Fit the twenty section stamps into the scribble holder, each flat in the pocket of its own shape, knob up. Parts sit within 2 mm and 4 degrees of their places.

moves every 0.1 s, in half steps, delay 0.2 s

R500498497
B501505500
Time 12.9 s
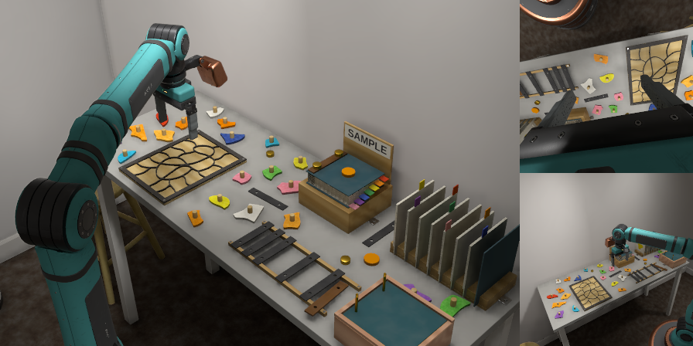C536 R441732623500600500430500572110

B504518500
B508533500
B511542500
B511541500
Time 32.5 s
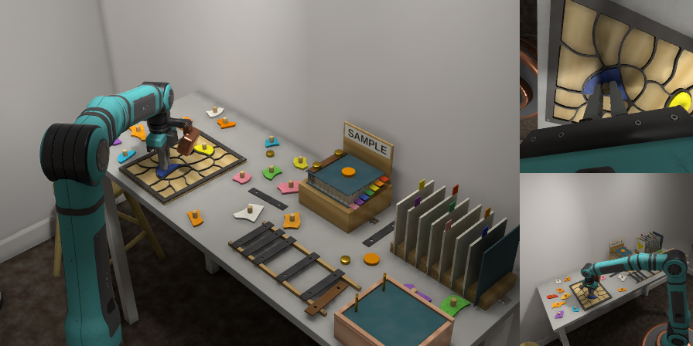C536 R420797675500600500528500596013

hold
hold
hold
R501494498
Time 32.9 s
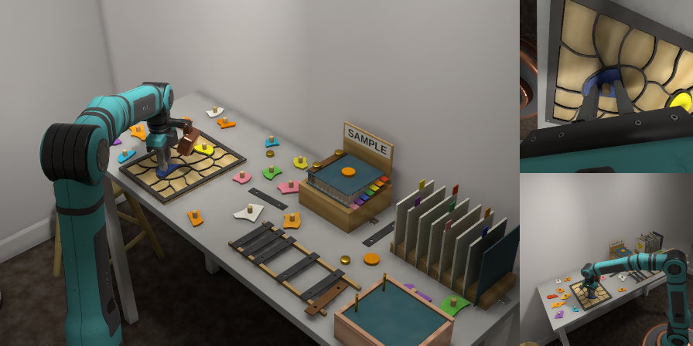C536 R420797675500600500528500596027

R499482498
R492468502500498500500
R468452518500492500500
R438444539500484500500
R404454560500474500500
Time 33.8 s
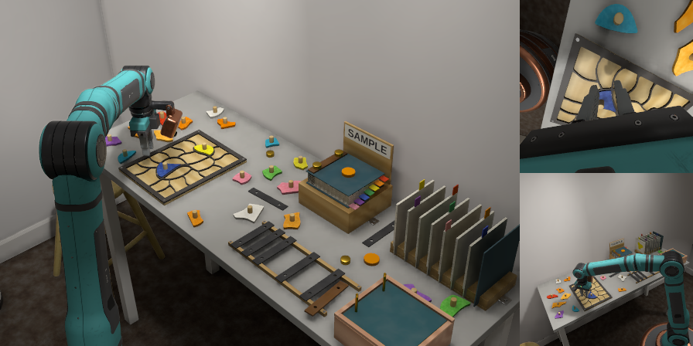C536 R400788688501600499507501600027

R418514550502476502500
R448522530502484502500
R474524513
R492518504
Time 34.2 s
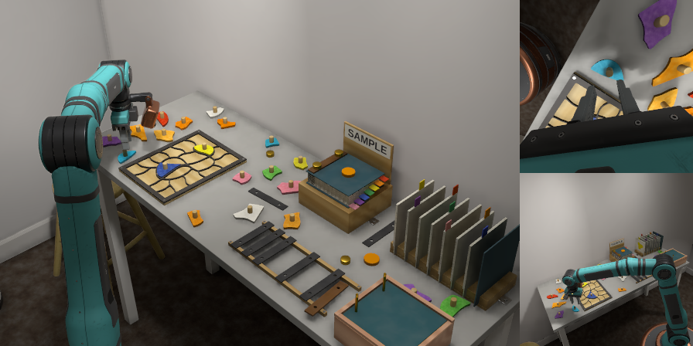C536 R388790696500600500494500600036

hold
R500500498500500500500
hold
hold
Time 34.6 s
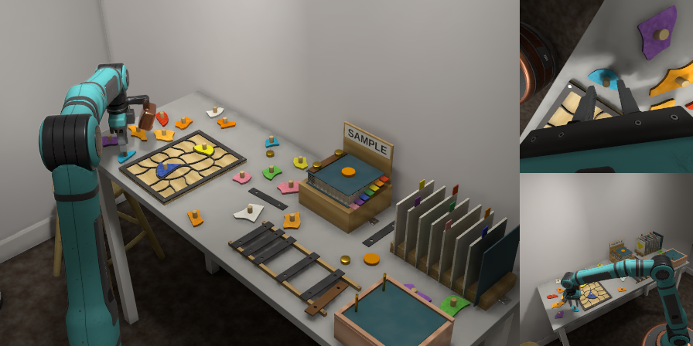C536 R387793696500600500493500600036

R500510498
R500524498500500500494
R500534498
R500532498
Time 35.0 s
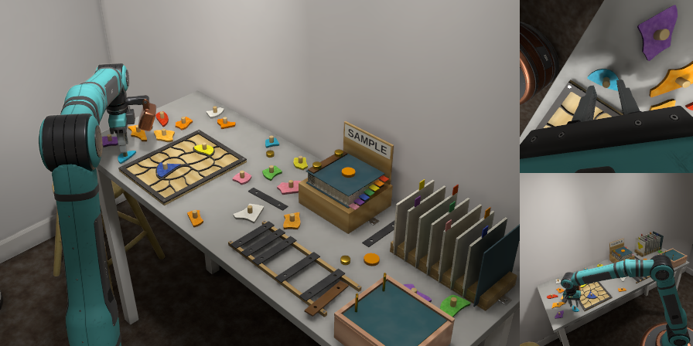C536 R387795696500600500493500600030

R500522498
R500512496500500500470
R500502498
hold
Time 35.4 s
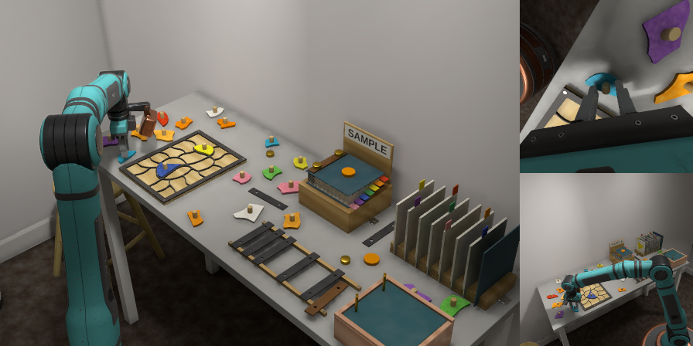C536 R387799696500600500493500600013

hold
R500480498
R506462494502504500500
R527438488502520500500
R551426482500542500500
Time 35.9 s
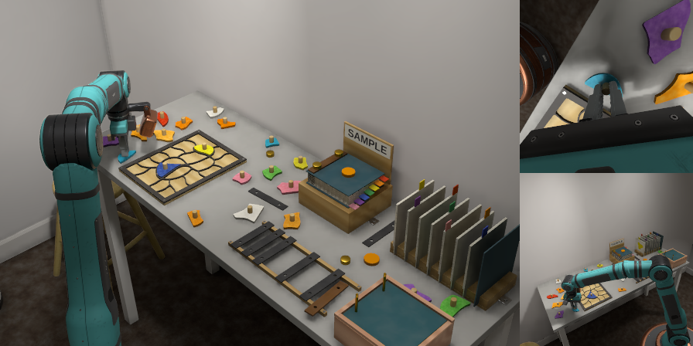C536 R387797696500600500493500600013

R577434475500566500500
R596454470500582500500
R607474466500592500500
R611484466500596498500
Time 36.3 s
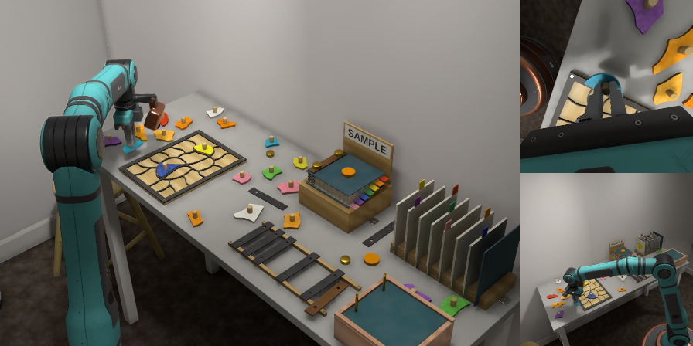C536 R397787693499600500523500597013

R612492464499596498500
R609504466499594498500
R596522469500580500500
R578540475500562500500
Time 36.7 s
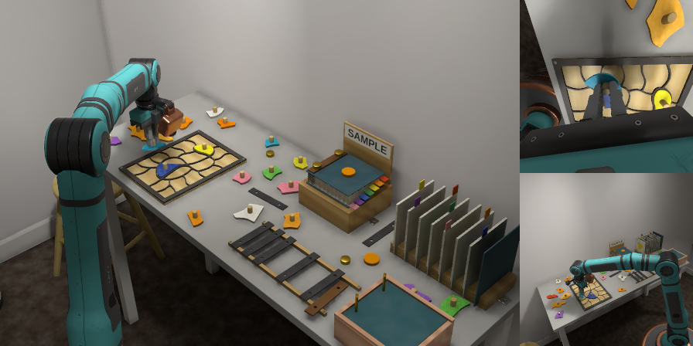C536 R417786688500600500574500568013

R550544484500538500500
R524538490
R508524495
hold
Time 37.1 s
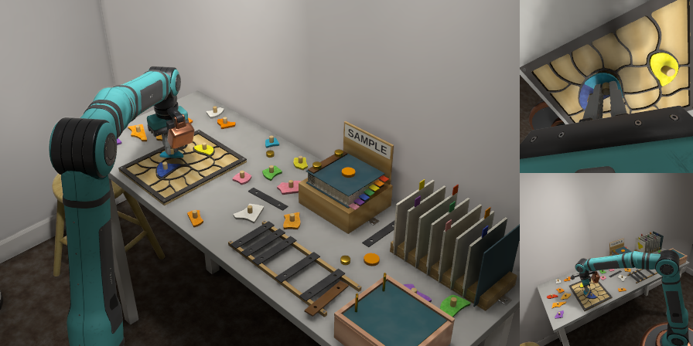C536 R425793685500600500587500550013

hold
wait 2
R500500496
R500504496
R500506496
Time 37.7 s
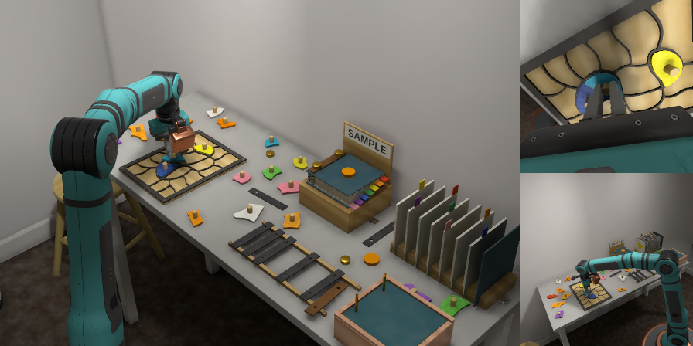C536 R425794685500600500587500550013

R500508496
R499508497
R499508497
hold
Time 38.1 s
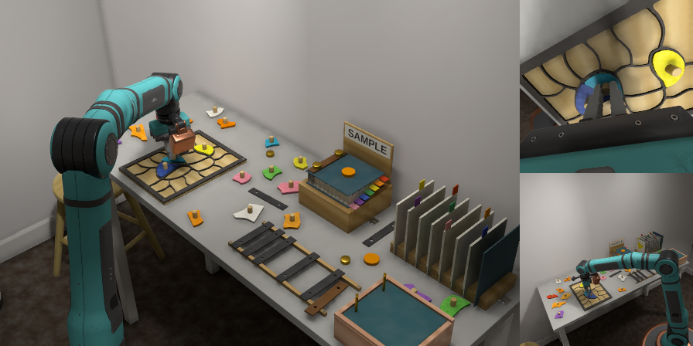C536 R425796685500600500587500550013

hold
hold
R501498498500500500514
hold
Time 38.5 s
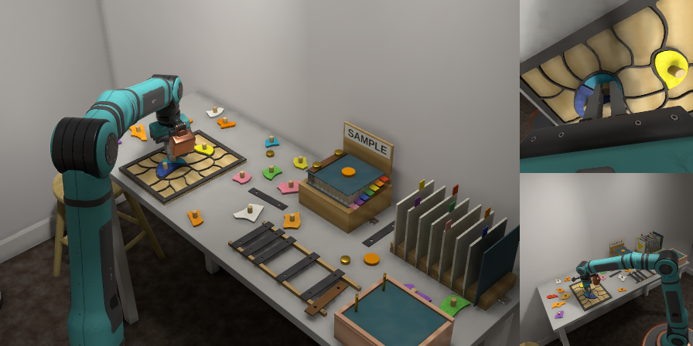C536 R425797685500600500587500550013

hold
hold
R499494497
R502482497
R508466493
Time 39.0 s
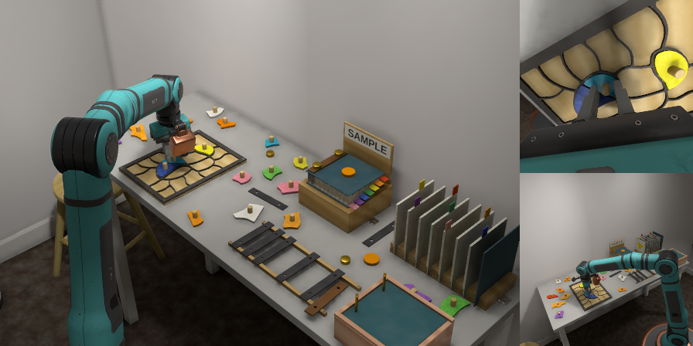C536 R425797685500600500587500550027

R539450481
R573444466500498500500
R610454453500496500500
R634470444501494498509
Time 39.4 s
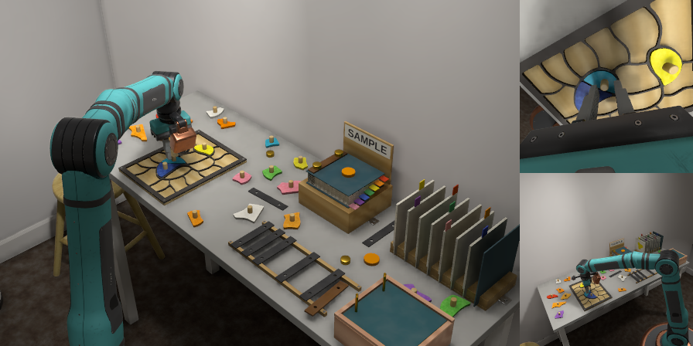C536 R428792684500600500587500550027

R648486438501494498500
R651494434501494498500
R649498436500494500500
R641500440498494499500
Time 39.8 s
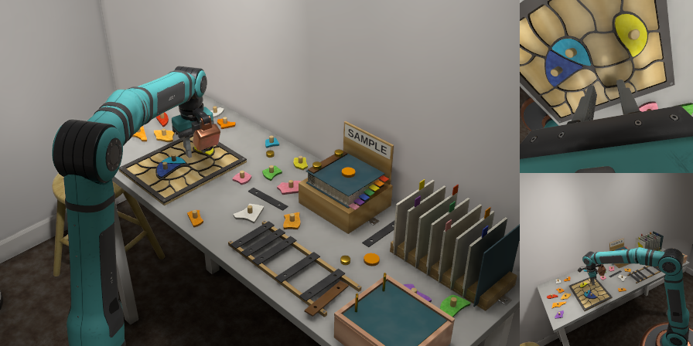C536 R452788674500600500585500553036

R621508447498494499500
R598516456
R562522471
R533524483
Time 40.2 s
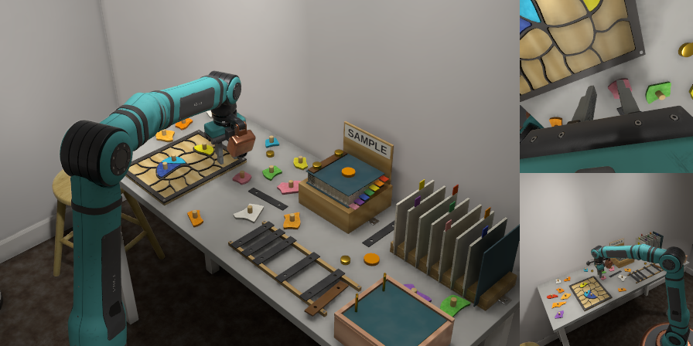C536 R471788666499600500583501555036

R512518493
hold
hold
hold
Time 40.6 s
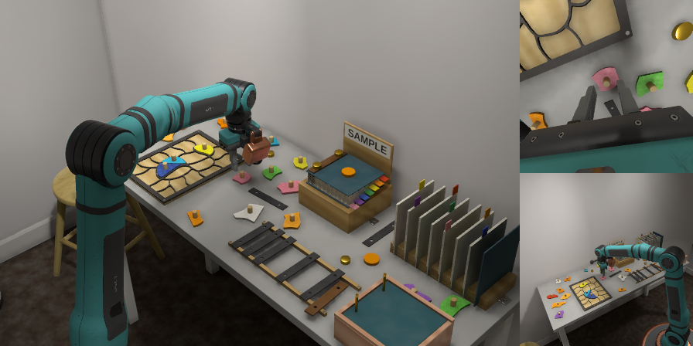C536 R477792664500600500583500556036

hold
R499512497
R498526499501500498494
R498534499
R498532499
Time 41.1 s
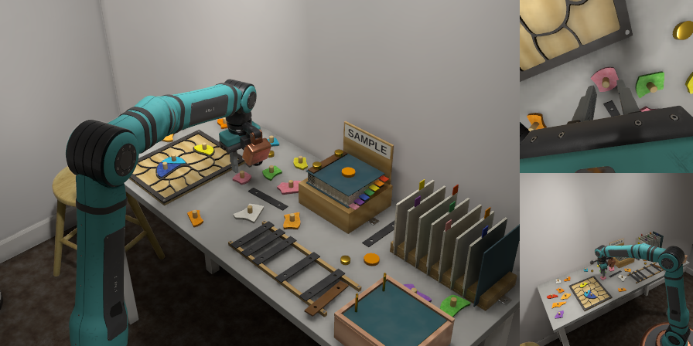C536 R477794664500600500583500556031

R499522497
R498514496500500500470
R499504497
R499498497
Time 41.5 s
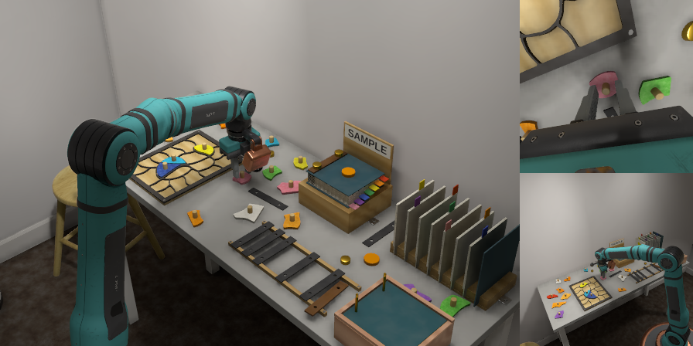C536 R477799664501600500583500556021

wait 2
R498480499
R492462502500496500500
R469438510500484500500
R441428523500468500500
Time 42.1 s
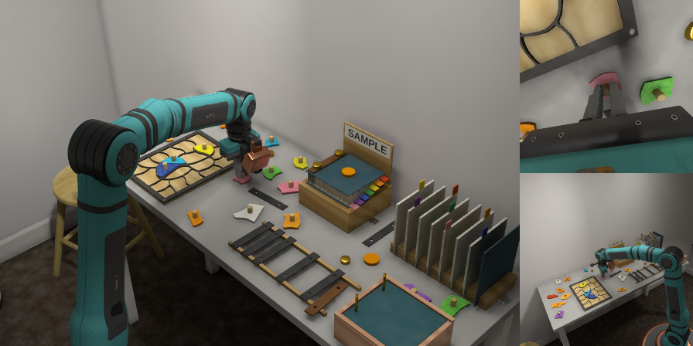C536 R477797664501600500583500556013

R410438537500444500500
R390456546500424500500
R378476551500412503500
R372486554501406502500
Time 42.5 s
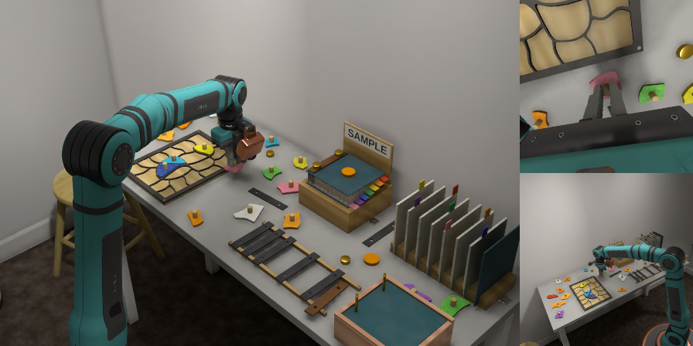C536 R465787669501600500566500575013

R370490554501404502500
R370492553501404502500
R370494552501404502500
R372496553500404502500
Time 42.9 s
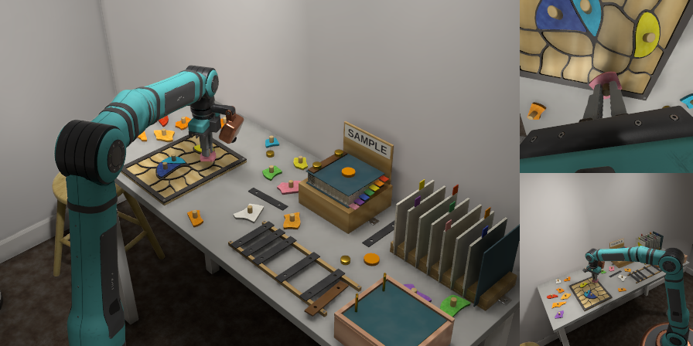C536 R447786677501600500525500597013

R371500553500404502500
R375508552500410502500
R394526542502430500500
R421542531502454501500
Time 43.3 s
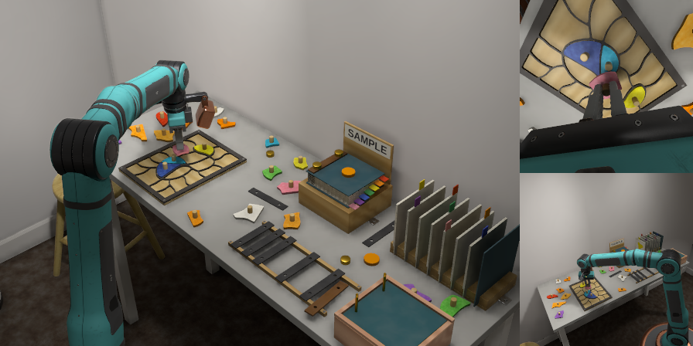C536 R424786687500600499466501594013

R454546518502476501500
R477540508
hold
R498510499
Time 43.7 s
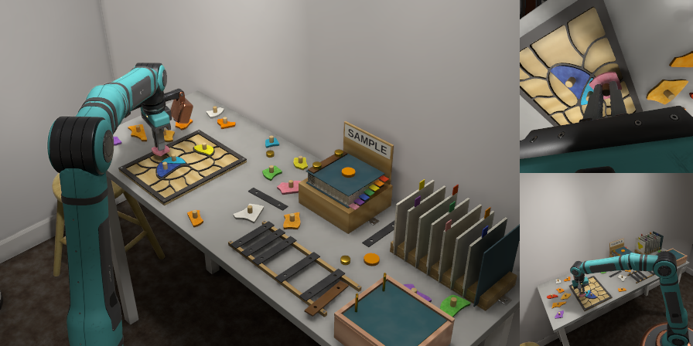C536 R414792691500600500448500585013

hold
hold
hold
R499496497
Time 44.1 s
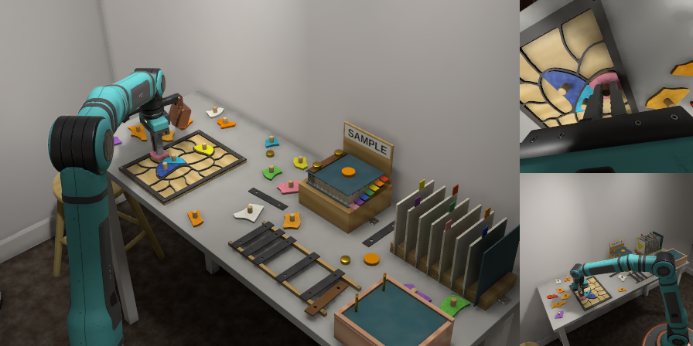C536 R413795691500600500447500585013

hold
R499500497
R502504497
R502508497
R501508498
R499508497
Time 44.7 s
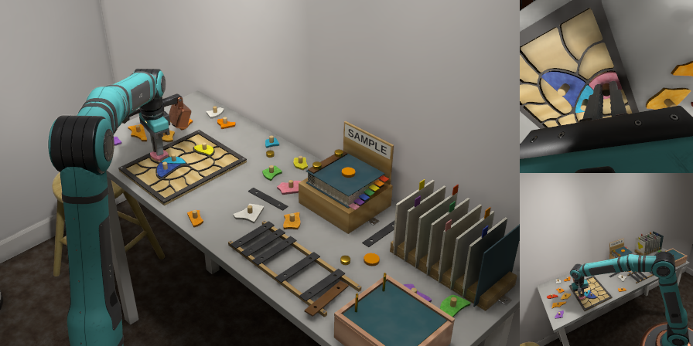C536 R413796691500600500447500585013

hold
R499502497
hold
hold
